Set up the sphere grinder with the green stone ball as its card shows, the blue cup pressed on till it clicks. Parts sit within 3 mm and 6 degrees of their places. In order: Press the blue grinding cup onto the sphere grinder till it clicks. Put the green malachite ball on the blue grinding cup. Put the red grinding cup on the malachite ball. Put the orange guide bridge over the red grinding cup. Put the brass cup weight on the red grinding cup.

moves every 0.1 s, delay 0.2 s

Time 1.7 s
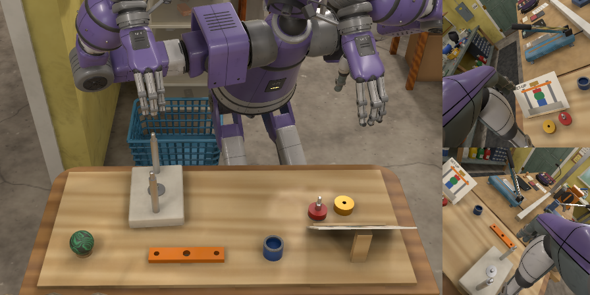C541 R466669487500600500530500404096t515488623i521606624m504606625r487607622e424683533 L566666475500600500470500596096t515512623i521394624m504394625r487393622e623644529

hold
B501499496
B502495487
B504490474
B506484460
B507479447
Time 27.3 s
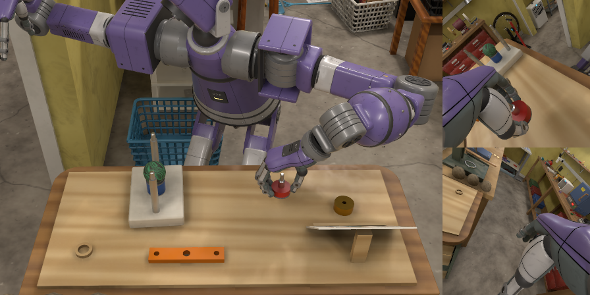C541 R382669538500600500466500406096t515488623i521606624m504606625r487607622e376683599 L531713465500600500598500481034t515477624i521428625m504428626r488434622e609686503

L447478508500483500500e473492468
L446478508500484500500e468488465
L445478508500483501500e462485466
L446481508501483501500e459482469
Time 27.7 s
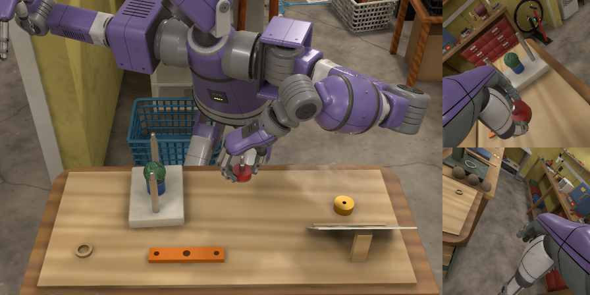C541 R382669538500600500466500406096t515488623i521606624m504606625r487607622e376683599 L510703468501600500600499504034t515477624i522428625m504428626r488434622e600683491

L445482508500484501500
L444484508500485501500
L446487508500487501500
L449493508500489501500
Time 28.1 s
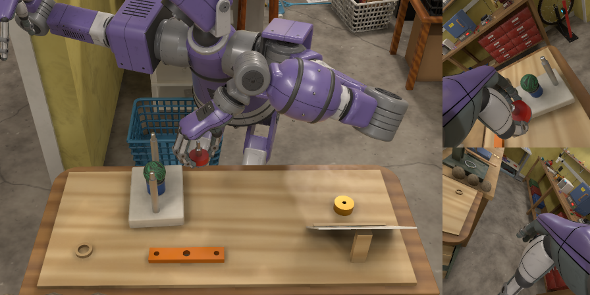C541 R382669538500600500466500406096t515488623i521606624m504606625r487607622e376683599 L487696471501600500597499526034t515477624i522428625m504428626r488434622e582675477

L457500506500491500500e458486489
L469508504e471491494
L483512502e485499497
L493510501
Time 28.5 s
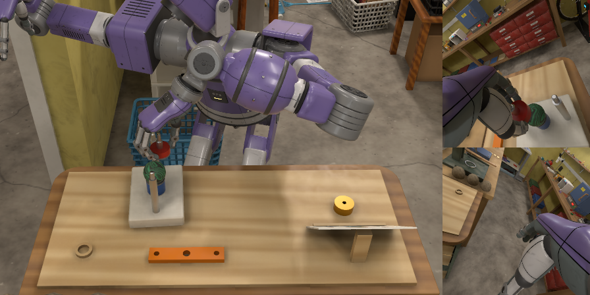C541 R382669538500600500466500406096t515488623i521606624m504606625r487607622e376683599 L467694474501600500592499540034t515477624i522428625m504428626r488434622e562668470

hold
hold
hold
L501504500500499501500
L502509500
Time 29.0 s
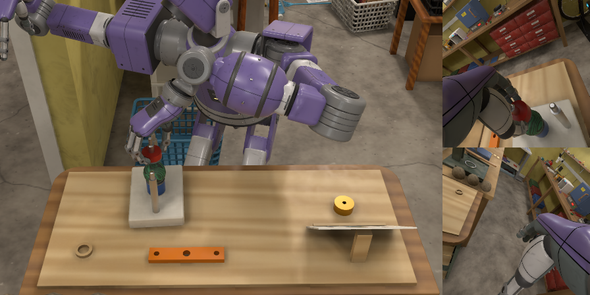C541 R382669538500600500466500406096t515488623i521606624m504606625r487607622e376683599 L464697474500600500592500540034t515477624i522428625m504428626r488434622e558668469

L502511500
L501508500
L500507500
L500507500
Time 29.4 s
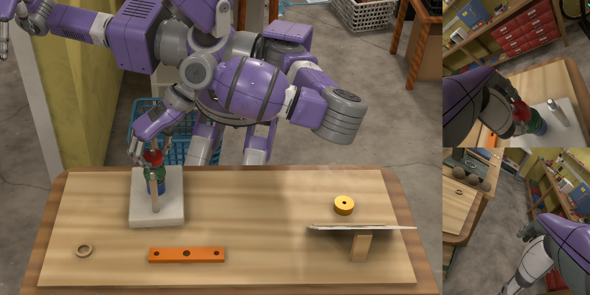C541 R382669538500600500466500406096t515488623i521606624m504606625r487607622e376683599 L465700474499600500591500541034t515477624i522428625m504428626r488434622e559670468

L500506500t502479494m500510497
L500504500
L500502500
L500501500
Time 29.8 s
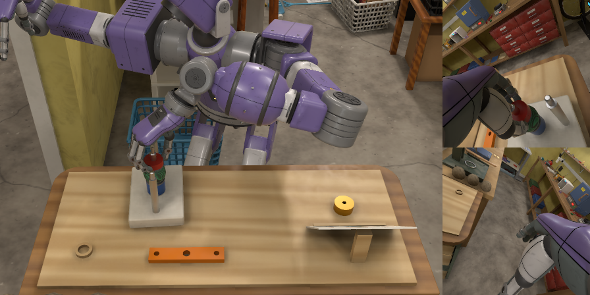C541 R382669538500600500466500406096t515488623i521606624m504606625r487607622e376683599 L465703474499600500591500541034t515477624i522428625m504428626r488434622e559672468

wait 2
Lt501484496i499510498m500507498
L500500500t500495499i500503499m500503499
L500499500t500501500i500499500m500499500r500499500
Lt500501500i500499500r500498500
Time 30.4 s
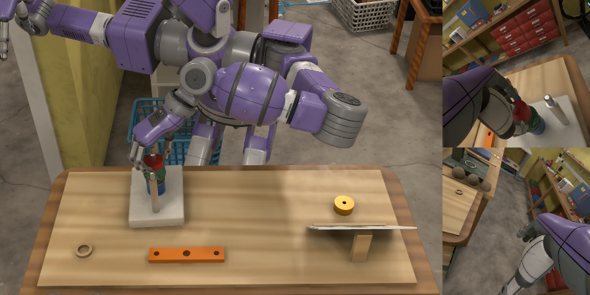C541 R382669538500600500466500406096t515488623i521606624m504606625r487607622e376683599 L465703474499600500591501541034t516477624i522427625m504428626r488434622e559672468

L500498500t500501500i500498500m500498500r500497500
L500496500i500499500m500499500r500499500
L500486499t500503500i500497500m500496500r500496500
L502476497t500507500i500494500m500493500r500488500
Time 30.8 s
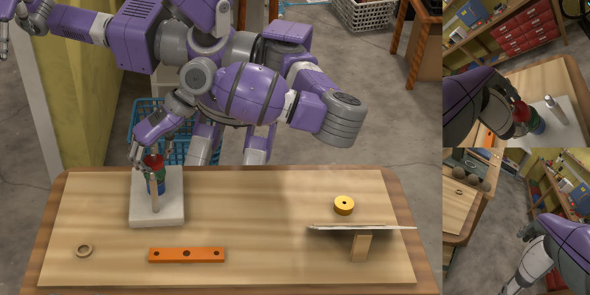C541 R382669538500600500466500406096t515488623i521606624m504606625r487607622e376683599 L465703474500600500591500541039t515479624i522425625m503426626r488432622e559672468

L507470488500494500500m500495500
L512472478501488501500i500497500
L516480472501483501500
L517490471501481501500t500497500i499503500m501504499r500503500e513494505
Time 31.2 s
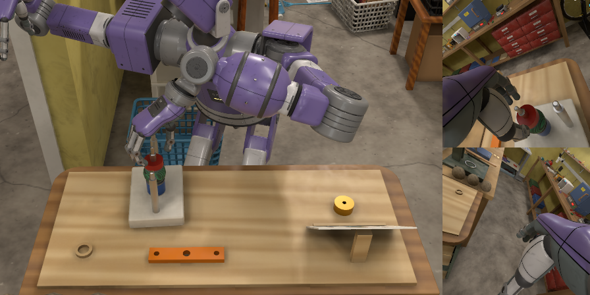C541 R382669538500600500466500406096t515488623i521606624m504606625r487607622e376683599 L466695472500600500590500543050t515485624i522420625m503420626r488422622e559668469

L516497471501480502500t500495500i499502500m501502499e512495505
L515501472501479502500t500488499i499505499m500503499
L515504473501479501500t500499500i500501500m500501500
L514507474501480501500t500493499i500505500m500503500
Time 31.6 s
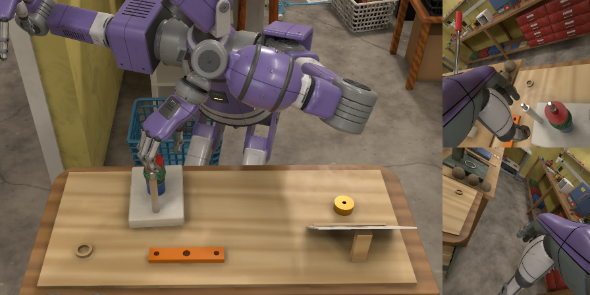C541 R382669538500600500466500406096t515488623i521606624m504606625r487607622e376683599 L472689460497600502576501565047t515484624i521421625m504422625r488422622e564665471

L514510475500480501500t500505500i500500501m500501500
L513513477500480501500
L512515478501480501500i500499500
L510517478501480502500
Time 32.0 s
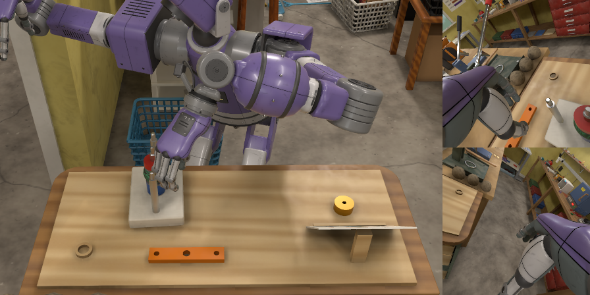C541 R382669538500600500466500406096t515488623i521606624m504606625r487607622e376683599 L478692450494600502554501584038t515478624i521425625m504425625r488423622e567666472

L510521479501480502500
L509523480501480501500e499506498
L508528482501480501500e497508497
L507532483500481501500e494511496
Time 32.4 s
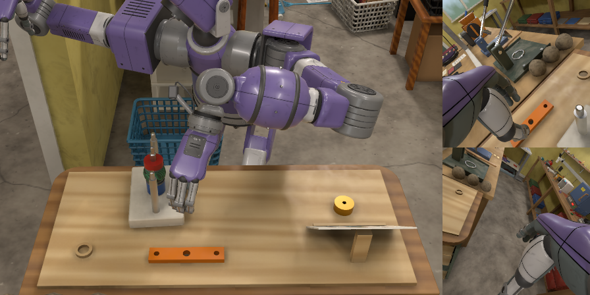C541 R382669538500600500466500406096t515488623i521606624m504606625r487607622e376683599 L483698441491600501528501596043t515483624i521424625m504424625r488423622e568669471

L504537487500486501500e497515496
L502539490500492500500e499514497
L500532495500497500500e499512497
L499525498500499500500
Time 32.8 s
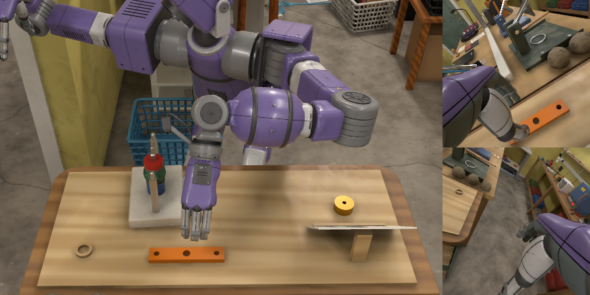C541 R382669538500600500466500406096t515488623i521606624m504606625r487607622e376683599 L486711434490599500503500600044t515483624i521424625m504424625r488423622e566674470

L499514500
hold
L500500500
hold
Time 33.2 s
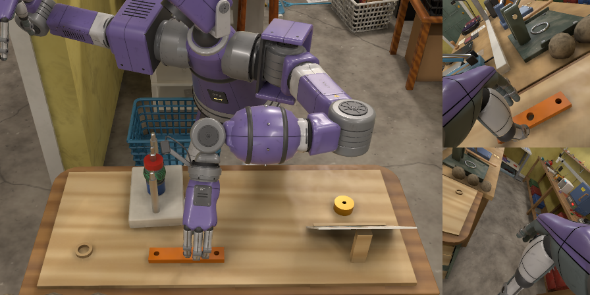C541 R382669538500600500466500406096t515488623i521606624m504606625r487607622e376683599 L486722432490599500500500600044t515483624i521424625m504424625r488423622e566678469

L500501499t500497501i500503500m500502501r500503500
L499510500t500496500m500501500
L498519500t500488499i500507499m500503500r500505500
L497522500t500497500i500503500m500504500
L498518500t500493499i500504499m500503499
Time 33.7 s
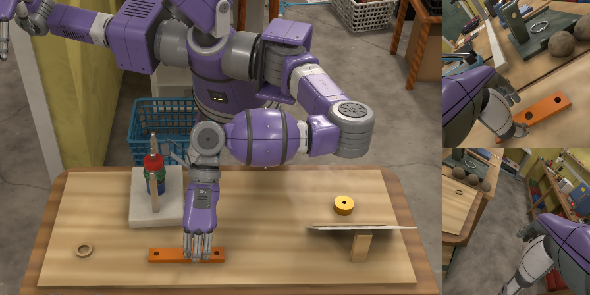C541 R382669538500600500466500406096t515488623i521606624m504606625r487607622e376683599 L486725432490599500500500600038t515480624i521427625m504426625r488425622e566679469

L499510500t500503500i500499500m500501500
Lt500502500m500501500
L500501500t500503501
Lt500497500i500501500r500505500
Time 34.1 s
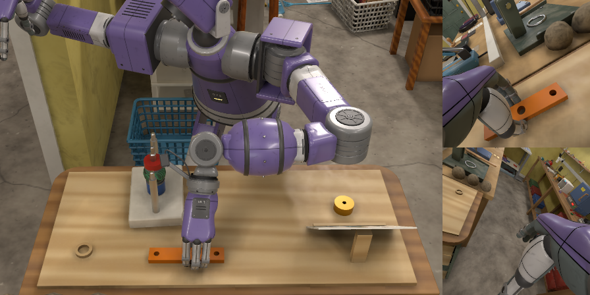C541 R382669538500600500466500406096t515488623i521606624m504606625r487607622e376683599 L485731432490599500500500600032t515476624i521429625m504429625r488428622e565683468

Lt501486497i500507499m500503499
Lt502476493i500513497m500506498
Lt502474491i500514496m500508498r500505498
Li500515496r500506498
Lt502475492
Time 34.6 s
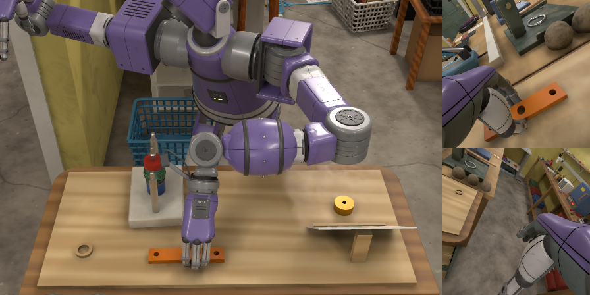C541 R382669538500600500466500406096t515488623i521606624m504606625r487607622e376683599 L485731432490599500500500600027t516473624i521431625m504430624r488431622e565683468

Lr500505499
hold
hold
L500498500
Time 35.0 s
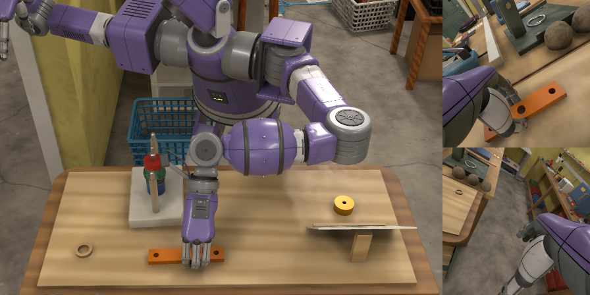C541 R382669538500600500466500406096t515488623i521606624m504606625r487607622e376683599 L485731432490599500500500600026t516473624i521431625m504431624r487432622e565683468

L500495500
L500486500
L499475500t500475491
L499461501e498479501
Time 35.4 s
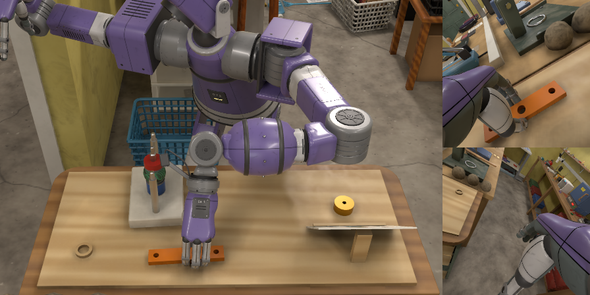C541 R382669538500600500466500406096t515488623i521606624m504606625r487607622e376683599 L485730432490599500500500600026t517473624i521431625m504431625r487432622e565682468

L498452503500501500500e497476502
L497451505500507500500e502477504
L497459506500515500500
L497466506500519500500
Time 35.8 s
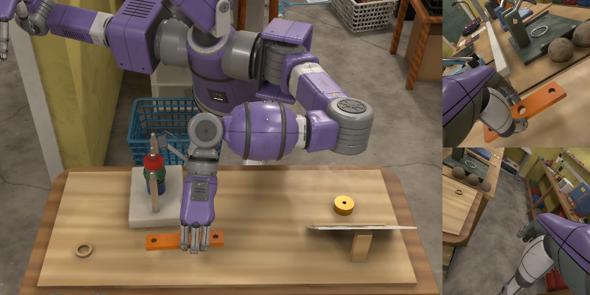C541 R382669538500600500466500406096t515488623i521606624m504606625r487607622e376682600 L484716433490599500500500600026t517473624i521431625m504431625r487432622e565675469

L497469507500519500500
L496474508500519500500t499475491r501505499
L495475509500519500500
L495477510500519501500
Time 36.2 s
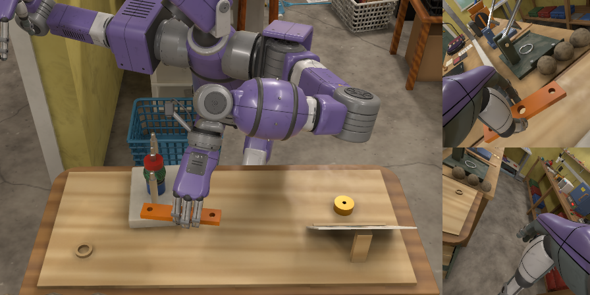C541 R382669538500600500466500406096t515488623i521606624m504606625r487607622e376683599 L483701436490599503524500597026t517472624i521431625m504431625r487432622e567670471

L494478512500519500500e503492503
L494480513500519500500
L493481514500519500500
L492484515500519500500
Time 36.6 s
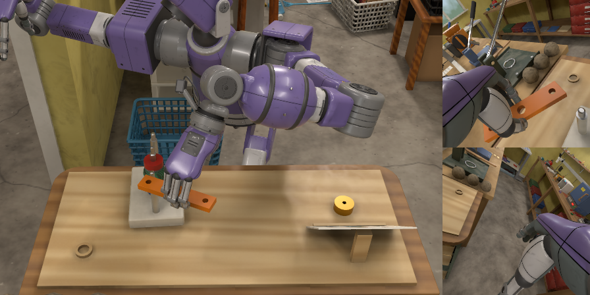C541 R382669538500600500466500406096t515488623i521606624m504606625r487607622e376683599 L481691440491599505549500587026t516473624i521431625m504431625r488432622e568668472

L491486516500519500500
L490488518501519500500
L490490520501519500500
L490493521500519500500
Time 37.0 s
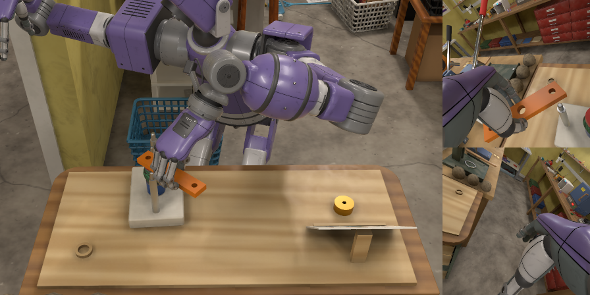C541 R382669538500600500466500406096t515488623i521606624m504606625r487607622e376683599 L478684446493600507571500571026t516473624i521431625m504431625r488432622e567666472

L489495522500519500500
L488498523500519500500
L488500523501519500500e491502497
L488503524501519500500t498475491e491502497
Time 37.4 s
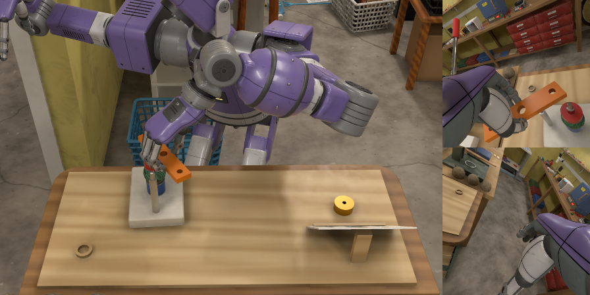C541 R382669538500600500466500406096t515488623i521606624m504606625r487607622e376683599 L473681455495600509587500549026t516473624i521431625m504431625r488432622e564667470

L488505524500518500500e491503497
L489507522500516501500
L490509520501514500500
L492510516501511500500
